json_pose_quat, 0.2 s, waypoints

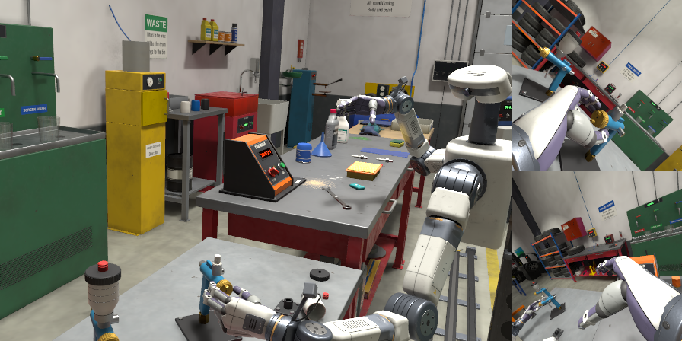R 451 -77 470, -1 90 -43, 94 16 31, 96, tips 15 -12 123, 21 106 124, 4 106 125, -13 107 122, -28 104 102. L 438 699 151, 85 -53 0, -51 -83 -24, 46, tips 15 -17 124, 23 -77 125, 6 -78 126, -10 -40 65, -22 -40 58. Base. Camera -90 1501 654, 49 -84 -24, -86 -51 5
{"right": {"position": [0.451, -0.077, 0.470], "rotation": [0.309, -0.481, -0.695, -0.436], "gripper": 0.096, "thumb": [0.015, -0.012, 0.123], "index": [0.021, 0.106, 0.124], "middle": [0.004, 0.106, 0.125], "ring": [-0.013, 0.107, 0.122], "little": [-0.028, 0.104, 0.102]}, "left": {"position": [0.438, 0.699, 0.151], "rotation": [0.112, 0.652, -0.273, 0.699], "gripper": 0.046, "thumb": [0.015, -0.017, 0.124], "index": [0.023, -0.077, 0.125], "middle": [0.006, -0.078, 0.126], "ring": [-0.010, -0.040, 0.065], "little": [-0.022, -0.040, 0.058]}, "base": [0.000, 0.000, 0.000]}

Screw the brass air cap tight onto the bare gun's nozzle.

{"left": {"position": [0.438, 0.699, 0.153], "rotation": [0.247, 0.691, -0.140, 0.665], "thumb": [0.015, -0.016, 0.124], "little": [-0.021, -0.040, 0.059]}}
